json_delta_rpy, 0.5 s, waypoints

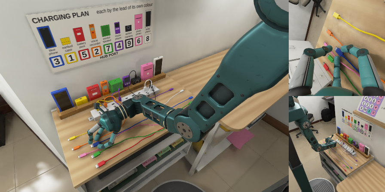R 407 252 22, 4 69 -72, -4 -72 -69, 29, tips 0 -23 152, 19 11 152, -20 12 152. Base. Camera 10 283 592, 61 -42 -67, -55 -83 1

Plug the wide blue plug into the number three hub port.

{"arm": {"position": {"x": 0.0, "y": 1.2, "z": 2.8}, "rotation": {"roll": -1.7, "pitch": 0.1, "yaw": 0.0}, "grip": 0.24, "thumb": {"thumb_x": 0.0, "thumb_y": -0.1, "thumb_z": 0.0}, "index": {"index_x": 7.7, "index_y": 4.3, "index_z": 2.5}, "middle": {"middle_x": -0.8, "middle_y": 0.1, "middle_z": 0.8}}}
